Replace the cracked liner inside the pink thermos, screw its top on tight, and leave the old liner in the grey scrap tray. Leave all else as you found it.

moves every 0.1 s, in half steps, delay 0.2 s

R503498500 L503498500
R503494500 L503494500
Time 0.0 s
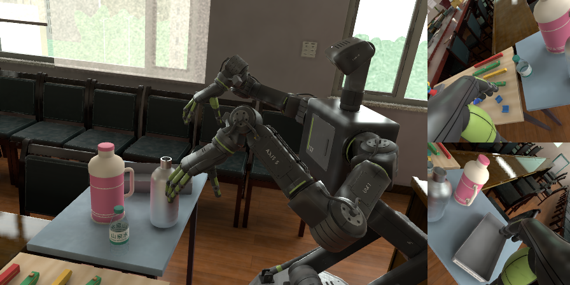C521 R500597555499600500401499484096t515488623i521606624m504606625r487607622l472604602e540580629 L498610445501600500599499517096t515512623i521394624m504394625r487393622l472396602e572599406

R503486500e500488500 L501486501e500488500
R501474501e500476500 L501474501e500476500
R500464500e500464500 L500462500e500464500
R501456501e499458499 L503454500e499460501
R503444500e497452497 L501446501e497454503
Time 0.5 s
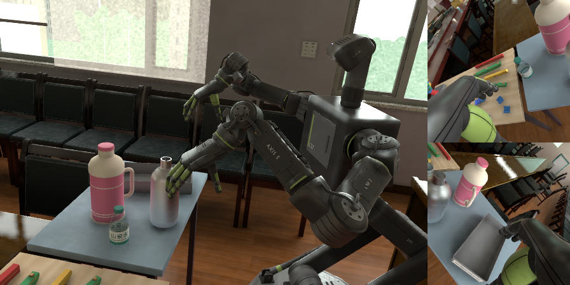C521 R500593555500600500401500484096t515488623i521606624m504606625r487607622l472604602e540575629 L498605445501600500599499517096t515512623i521394624m504394625r487393622l472396602e572594406

R503446500e499452499 L501448501e499452501
R503450500e499454499 L503450500e500452500
R503452500e500456500 L503452500e500454500
R501452499e500456500 L503452500e500456500
R500458500e500460500 L503458500e500460500
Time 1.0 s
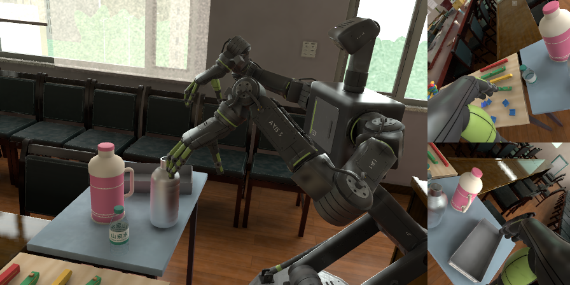C521 R500579555500600500401499484096t515488623i521606624m504606625r487607622l472604602e539562628 L498591445501600500599499517096t515512623i521394624m504394625r487393622l472396602e571581406

R501462501e500462500 L501462499e500462500
R503462500e500462500 L500460500e500462500
R503458500e500462500 L501458501e499462501
R503460500e500462500 L504460502e499464501
R501462501e500464500 L503460500e500464500
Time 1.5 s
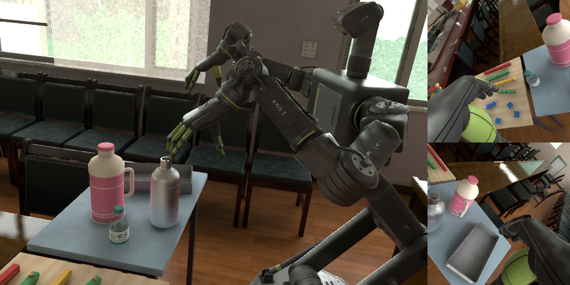C521 R500568555500600500401499484096t515488623i521606624m504606625r487607622l472604602e539551628 L497580445501600500599499517096t515512623i521394624m504394625r487393622l472396602e571571406

R501462501e500464500 L503462500e500464500
R503460500e500464500 L503462500e500464500
R503464500e500466500 L503464500e500466500
R503466500e500468500 L501466501e500466500
R503468500e500470500 L501466501e499468501
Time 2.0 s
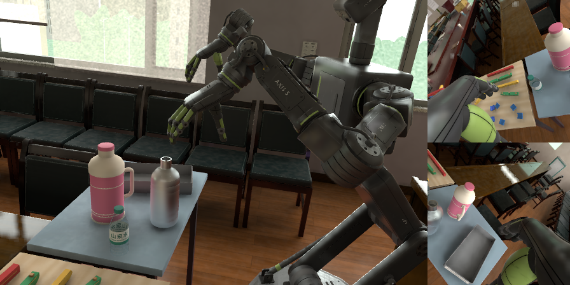C521 R500558555499600500401499484096t515488623i521606624m504606625r487607622l472604602e539541628 L498570445501600500599499517096t515512623i521394624m504394625r487393622l472396602e571561406

R503472500e500474500 L503472500e500472503
R503482500e500478503 L503482500e504478499
hold
hold
hold
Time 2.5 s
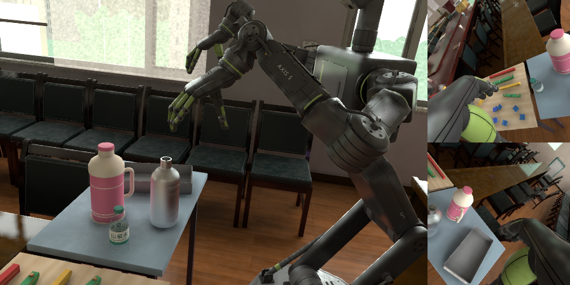C521 R500553555499600500401499484096t515488623i521606624m504606625r487607622l472604602e540534629 L498565445501600500599499517096t515512623i521394624m504394625r487393622l472396602e572554406

hold
hold
B502500500
B507499500
B516499500
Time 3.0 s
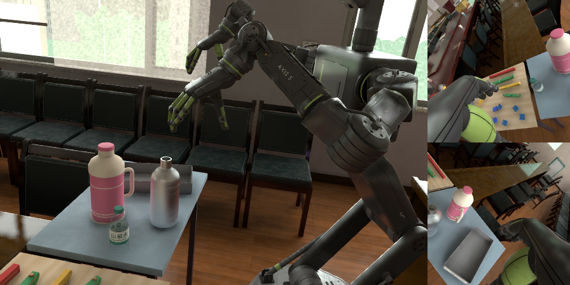C521 R500553555499600500401499484096t515488623i521606624m504606625r487607622l472604602e539535629 L498565445501600500599499517096t515512623i521394624m504394625r487393622l472396602e572555406

B525498500
B534497500
B541497500
B547497500
B551496501
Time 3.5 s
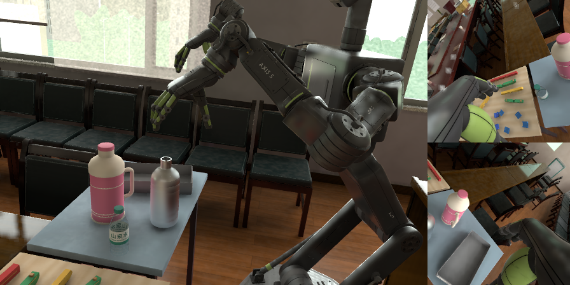C521 R485553554499600500401499484096t515488623i521606624m504606625r487607622l472604602e525535627 L483565444500600500599500517096t515512623i521394624m504394625r487393622l472396602e557555405

B554496501
B555496500
B555496500
L503496500 B554495500
B551496500
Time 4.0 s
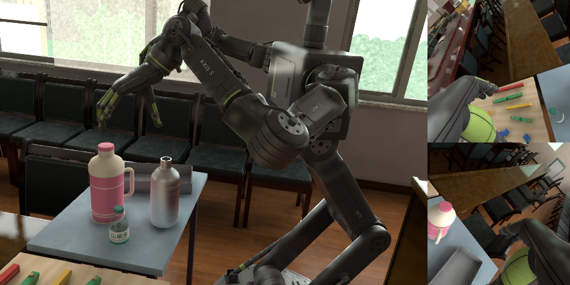C521 R455553551500600500401500484096t515488623i521606624m504606625r487607622l472604602e495535625 L454565441501600500599499517096t515512623i521394624m504394625r487393622l472396602e528555402

B547496500
B541497501
B534498501
B525498500
B517498500
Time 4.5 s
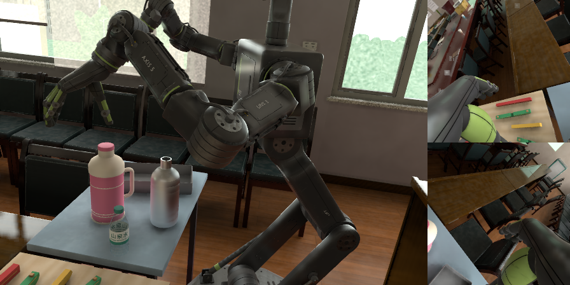C521 R431553548500600500401500484096t515488623i521606624m504606625r487607622l472604602e471535622 L429565439501600500599499517096t515512623i521394624m504394625r487393622l472396602e504554400

B508499500
hold
hold
hold
R497500500
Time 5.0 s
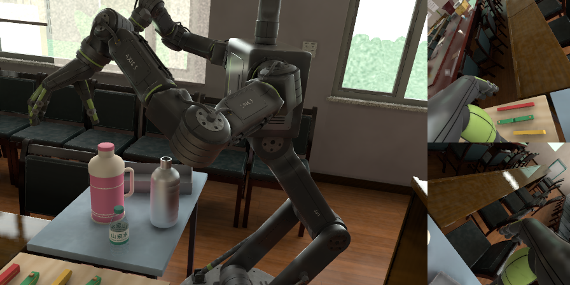C521 R428552548499600500401499484096t515488623i521606624m504606625r487607622l472604602e467535622 L426565439500600500599500517096t515512623i521394624m504394625r487393622l472396602e500554399

hold
hold
hold
hold
hold
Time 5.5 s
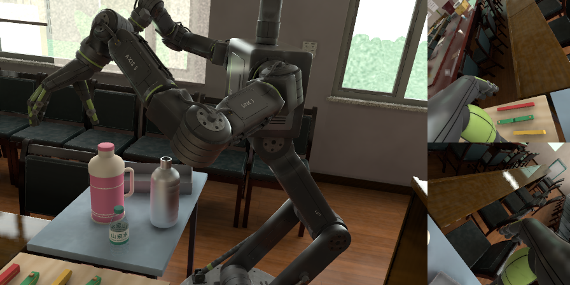C521 R427553548500600500401500484096t515488623i521606624m504606625r487607622l472604602e467535622 L425565438501600500599499517096t515512623i521394624m504394625r487393622l472396602e500554399

R503506497496504501500t500502501i500498501m500498500r500498500l500498501 L503502509500512500500t500498501i500502501m500502500r500502500l500502501
R502518493490508504500t500512501i500488501m500488500r500488500l500491505 L504506518500526500500t500489501i500512501m500512500r500512500l500509505
R502538487481516507500t500511501l500492504 L505514534500548500500r500512500l500508504
R503552483474524511500t500513500i500488500m500488500r500489500l501493503 L506520550500570500500t500487500i500512500m500512500r500512500l500507503
R506566478466530513500t500511500i500489500m500488500r500488500l501489503 L507526565500590500500t500494500i500502500m500501500l501505502
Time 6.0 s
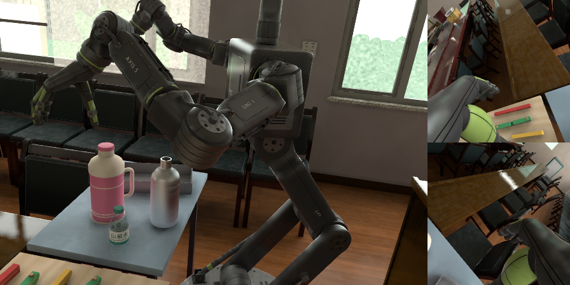C521 R427557546497600492401496491084t515497624i521595626m504597625r488597622l472598606e468538624 L425567443501600500600499497084t515503624i521405626m504403625r488403622l472402606e500556399

R506574472461536515500t500513500i500488500m500488500r500488500l500487502 L508530575501604501500t500487501i500506501m500504500r500507500l500504502
R505576470459538515500t500514500i500488500m500488500r500488500l499488501 L508532578501610501500t500495500i500505500m500505500r500504500l500503501
R505576470459536515500t500512500i500489500m500488500r500488500 L508532578500612500500i500503500m500505500r500504500
R509576472459536515500t500509500i500496500m500497500r500494500l500499499 L508532578500612500500i500502499m500505500
R513574471457538516500t500501500i500496500m500496500r500496500l500498499e498574480 L509532579501612501500t500487499i500505500m500504500
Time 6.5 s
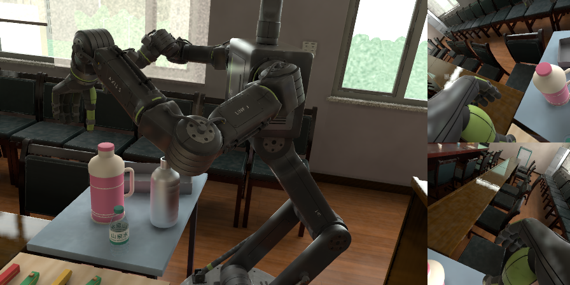C521 R427577538478590462404487526048t515516624i521578626m504579625r488580622l472579610e470553625 L426575462501600500555499417065t515492625i521413626m504411625r488412622l473411609e493562407

R518572472457538516500t500503499i500496499m500498499r500498500e498578469 L509534579501610501500t500499500i500499500m500501500
R522570474459538517500t501518496i500487498m500492499l500498500e501586463 L509532577500610500500t500503500i500499500m500501500
R525568477460536516500t500506500i500497500m500498500 L511532578500612500500i500498500m500499500e435462606
R530566477464532515500t500496501i500503501e522600457 L511532578501612501500e442438608
R536564477470526512500e541606459 L508530572501606501500e453428613
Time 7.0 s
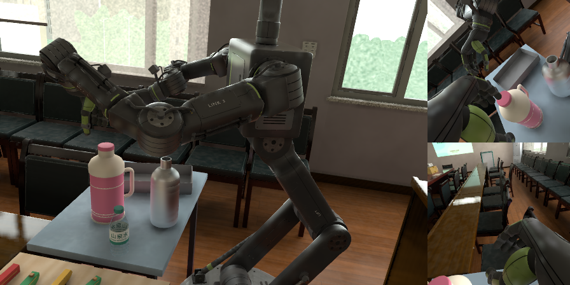C521 R430596530450565443421493561025t516530622i521568624m504572625r488575622l472577609e470575617 L428585484502600500455501411063t515492624i521413626m504414625r488413622l473411609e475560431

R539560480479520509500t500493501e555598465 L507526565501594501500e466432618
R541556483489512505500e561582475 L506520550501574501500e481450604
R544554483e564568480 L503514533501552501500e492470579
R546556481e567560486 L504508516500530503500e497486547
R543554481e570552486 L503502503
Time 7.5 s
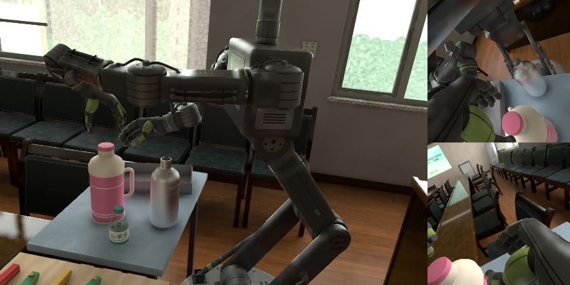C521 R440613525438552441431500573040t515519625i521574626m504574625r488575622l473577609e485600609 L429592500501600500405501468065t515493624i521413626m504413625r488413622l473411609e466545458

R539552483e570546489 L501500499500502500500
R534546487e555532491
R526534492
R514518495
R507508496 L503498497
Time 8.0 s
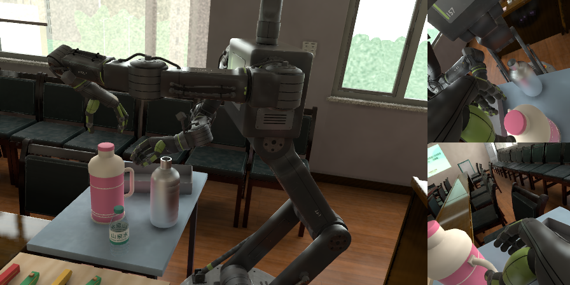C521 R450626522438552441432500573040t515519625i521574626m504574625r488575622l473577609e500610606 L429592501501600500404501473065t515493624i521413626m504413625r488413622l473411609e466544461

hold
hold
hold
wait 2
R504496499 L504496499
hold
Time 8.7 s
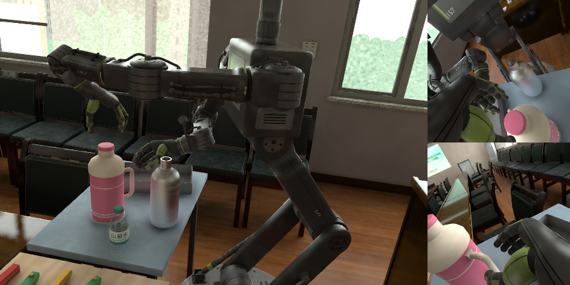C521 R450627521438552441431500573040t515519625i521574626m504574625r488575622l473577609e501610606 L429592501501600500404501473065t515493624i521413626m504413625r488413622l473411609e466544460

R503496497 L503496497
hold
L503498497
R500500500
R500506500 L503502494
R499512499t500506500i500494500m500495500r500495500l500495500 L502508493
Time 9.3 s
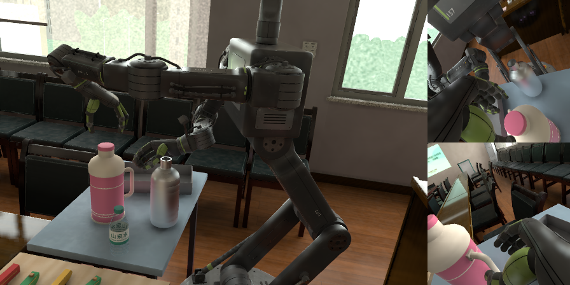C521 R450627521438552441431500573040t515519625i521574626m504574625r488575622l473577609e501610606 L429592500501600500404501473065t515493624i521413626m504413625r488413622l473411609e466544460

R492518494 L502520493
R485522487t500506500i500494500m500495500r500495500l500495500 L502528496
R479522481t500505500i500496500m500495500r500495500l500495500 L503538497
R476520478t500510498i500494499m500497500 L504542499
R481516480t500502500i500498500m500497500 L504540499
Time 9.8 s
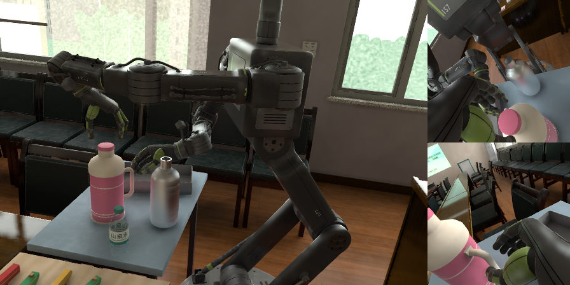C521 R447632519438552441431500573027t515526625i521567626m504568625r488569622l472571609e501611603 L429599499501600500404501473065t515493624i521413626m504413625r488413622l473411609e466548459

R485510484m500499500 L501532499t500494500i500504500m500505500r500505500l500505500
R493504490e489500488 L501522499
R499502496i500501500 L503512500t500489500i500510500m500510500r500510500l500509500
Lt500489500i500511500m500512500r500512500l500511500
Lt500489500i500512500m500512500r500512500l500511500
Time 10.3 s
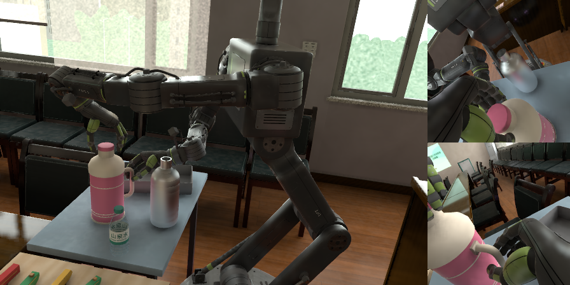C521 R443635515438552441432500573022t515528625i521565626m504566625r488566622l472568609e499612600 L429607499501600500404501473054t515487624i521418626m504419625r488419622l473417609e466552460

Lt500503500i500513500m500512500r500512500l500511500
Lt500501500i500510500m500501500r500508500l500508500
Lt501483497i500507498m500504498r500502500l500502500
Lt503462490i499510496m500505497
Lt503458487i499513495m500508497
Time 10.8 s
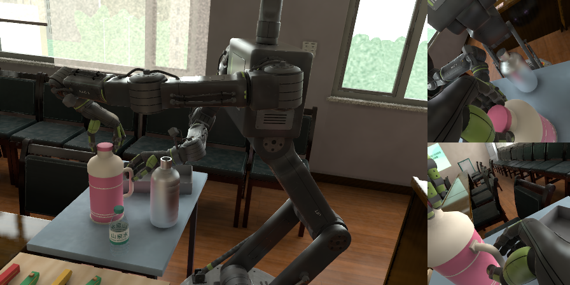C521 R443636515438552441431500573023t515528625i521566626m504566625r488566622l472568609e499612600 L429607499501600500404501473041t515486625i521431626m504428626r488434622l473432609e466552460

Lt502469491i499513496
Lt501471491i499519495m501514496r500506498l500503500
hold
Ll500502500
hold
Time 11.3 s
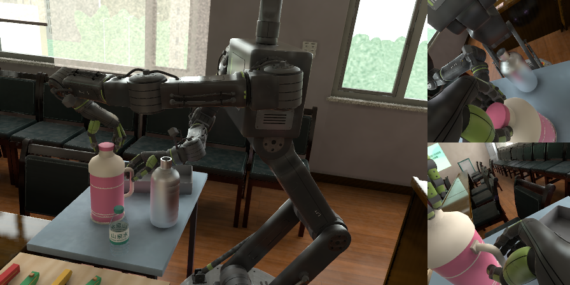C521 R443636515438552441431500573023t515528625i521566626m504566625r488566622l472568609e499612600 L429607499501600500404501473038t516480624i521429625m504426626r487434621l473433609e466552460

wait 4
L503494500
Lt500469491i500517496r501503500
hold
hold
hold
L504500499500498500500t499469490i499517495r500505499
L504504499500494500500
L504506499501480501500
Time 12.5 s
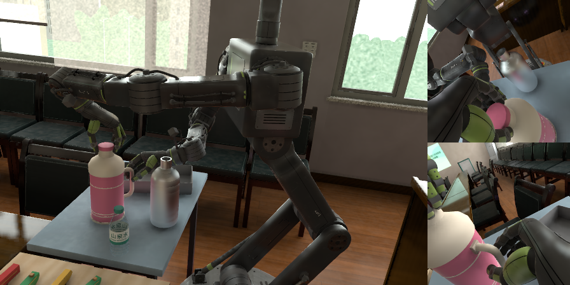C521 R443636515438552441431500573023t515528625i521566626m504566625r488566622l472568609e499612600 L429607500501600500404501473038t516480624i522429626m504426626r487434622l473433609e466552460

L506508500500466500500t501465488i499518495e504506463
L503508500500450500500t502461486i498520494m500514496r501504499e507508446
L503506500499438501500t505457483i498521493m500515495e509508431
L503506500499432501500m500516495r501507498
Rm500496499 L501506501500426500500t512458483r501509497
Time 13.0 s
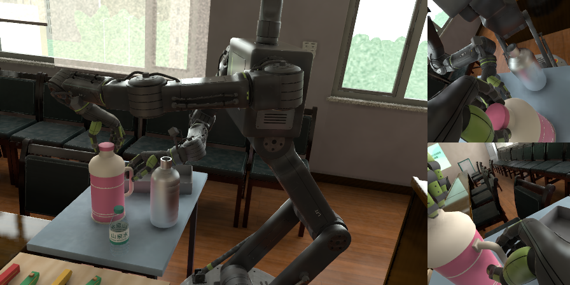C521 R443636516437552442432500573024t515528625i521566626m504568626r488567622l472568609e499612600 L429608500501600500416501446037t509480624i522431625m504426625r487433622l473433609e468554449

L500506503501416501500t513458484m500517495
Rm500495499 L500506503499408501500e535500409
L501504501500402500500i498523493r501505498
Rm500495498 L501504501500402500500r501503499e533474427
L501502499499410501500
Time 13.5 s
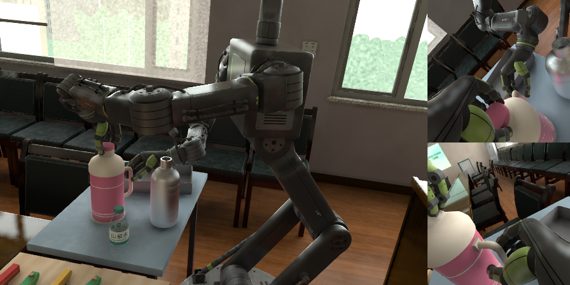C521 R443636515438552442431500573024t515528625i521566626m504567626r488567622l472568609e499612600 L430607501501600500474500403036t517479624i521429625m504427625r487436621l473433609e475554427

L501502499499422501500e516452465
L500500500500430500500t502459484r501502499
Rm500497499 L501500501500432500500e506470489
Re500500500 L501500501499432501500e503492494
L501498501499432501500
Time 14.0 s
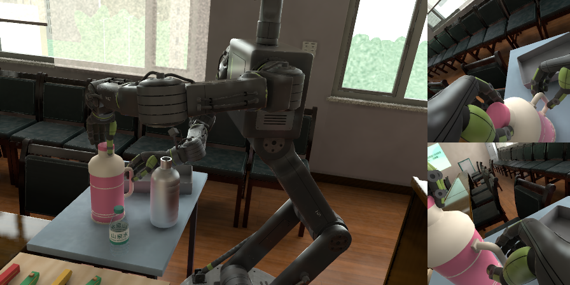C521 R443636515438552441431500573022t515528625i521566626m504565625r488567622l472568609e499613600 L429607501501600500548500412037t518479624i521429625m503427625r487436621l473433609e480544418

Rm500499500 L499498501500428500500t501459484r501504499
L499498501500420500500
Rm500501500 L497496503499410499500
Rm500501500 L496496501499400499500
Rm500502501 L496496501500392500500e463510580
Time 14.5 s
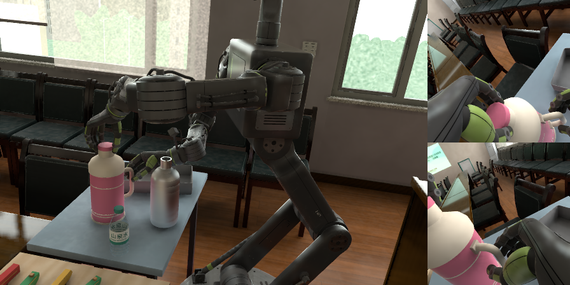C521 R443636515438552441431500573022t515528625i521566626m504564625r488567622l472568609e499612600 L429607502501600501593500463037t516479624i521429625m503426625r487435622l473433609e477546423

L497496500499388501500
L496496498499388499500e468512597
L497496497499388499500e475510596
L500496497499388499500e479484600
Rm500500499 L500496497500388497500e486484593
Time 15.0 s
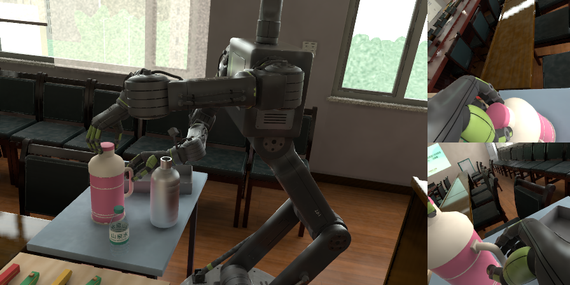C521 R443636515438552441431500573023t515528625i521566626m504566626r488567622l472568609e499612600 L427607501500600501581500559037t516479624i521430625m503426625r487435622l473433609e468549445

L500494494500386497500e494500580
R501498499 L502496493500390497500e497494575
Rm500499500 L503496494500398500500e501478562
Re500494500 L502494496501418501500e502476548
L500494497503444500500t502463488i499521494m501515496r501504498e501484533
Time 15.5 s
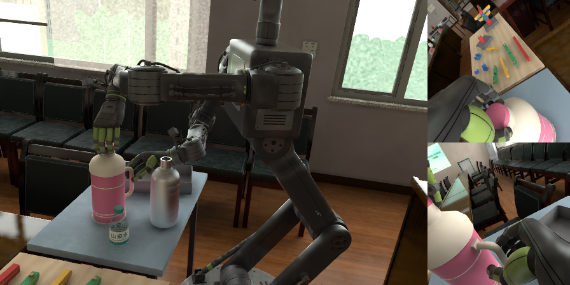C521 R443636516438552441431500573023t515528625i521566626m504567625r488567622l472568609e499612600 L427607500501600499492501600037t515479624i521430625m503426625r487435622l473433609e466546466

L501494499501470499500t501482496i500510498m501507498r501502499
Rm500498500 Lt500501500i500499500m500499500r500499500
Lt500502500i500497500m500498500r500498500l500497500
L503494497t500504500i499496500m500496500r500496500l500495500
Rm500499499 Lt500512499i499488499m500488499r500486500l499482500
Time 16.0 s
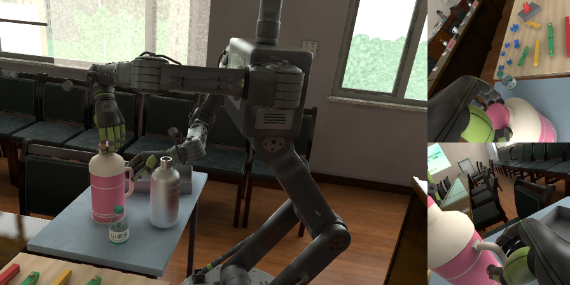C521 R443636515438552441431500573023t515528625i521566626m504566626r488567622l472568609e499612600 L427607500501600499457501590040t515481624i522428626m504425626r487433622l473433609e466544471

R501498499 Lt500512499i499487499m500487499r501484499l500484500
Rm500501500 Lt500507500i500492500m500494500r501487499
Lt500500501m500501500l501496499
Li500501500r500498500
Li500501500
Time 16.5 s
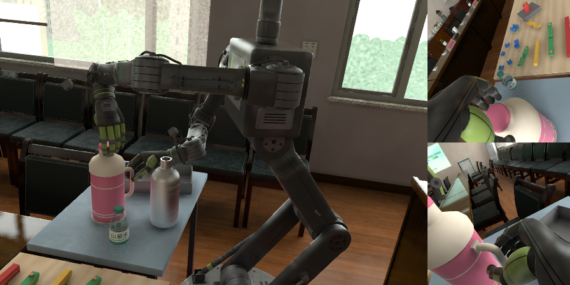C521 R443636515438552441431500573023t515528625i521566626m504565625r488567622l472568609e499612600 L427606500501600500457501590065t515493624i521415625m503413625r488416621l472415610e466544470

Li500501500m500501500
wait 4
L501500499
hold
hold
L503498497
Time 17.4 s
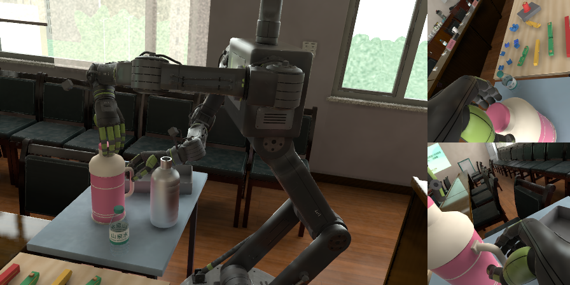C521 R443636515438552441431500573023t515528625i521566626m504566625r488567622l472568609e499612600 L427606500501600500457501590060t515491625i521416625m504416625r488415622l473414609e466544470

hold
L503498497501504501500
L501498499500518500500
L501498499500538500500e498498483
L503498500500568500500e497504462
L503496500500594500500e497502445
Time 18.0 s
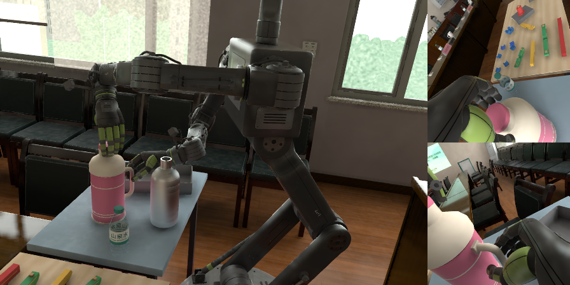C521 R443636515438552441431500573023t515528625i521566626m504566625r488567622l472568609e499612600 L427607500501600500471500596060t515491625i521416625m504416625r488415622l473414609e466544468

L504496502501606501500
L504496502501610501500
L506498500500612500500
L507498502500614500500
L507498502500614500500
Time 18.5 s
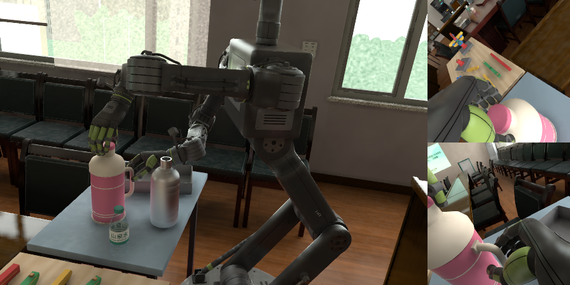C521 R443635515438552441431500573023t515528625i521566626m504566625r488567622l472568609e499612600 L427606501500600500563500578060t515491625i521416625m504416625r488415622l473414609e467540450

L508498500500612500500
L508498500501612499500e533490410
L507498499501610499500
L504498499500598500500
L504500499500586500500e525486457
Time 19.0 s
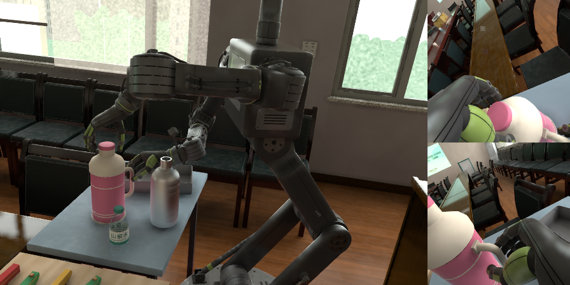C521 R443635515438552441431500573023t515528625i521566626m504566625r488567622l472568609e499612600 L429606501501600500599499484060t515491625i521416625m504416625r488415622l473414609e475536427

L503498500501576499500
L501496499501568499500
L501496499503562500500
L501498499501560501500
L500500500501562501500e500554492
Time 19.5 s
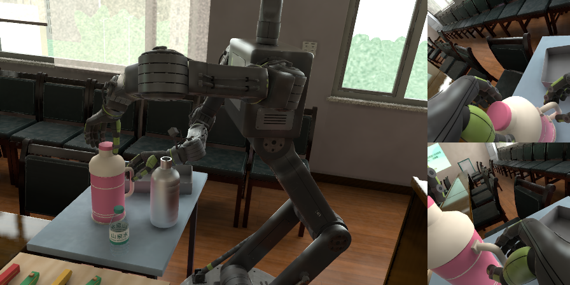C521 R443636515438552441431500573023t515528625i521566626m504566625r488567622l472568609e499612600 L430606501501600500565499424060t515491625i521416625m504416625r488415622l473414609e480534420

Re499498501 L501498499500566500500e497586497
L503498497500568500500e496592510
L503500497500576500500e486588535
L503500497499590501500
L503500500499604501500
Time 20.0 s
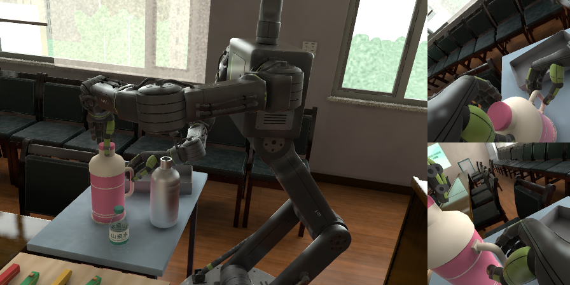C521 R443636515438552442431500573023t515528625i521566626m504566625r488567622l472568609e499612600 L429606500501600500508500400060t515491625i521416625m504416625r488415622l473414609e478554422

L503498500500612500500
L501498499500614500500t500496500i500505500m500505500r500505500l500506500e459480614
L500496497499608501500
L500494497499596501500i500505500m500505500r500505500l500505500
L501496499499572501500t500496500i500505500m500505500r500505500l500505500
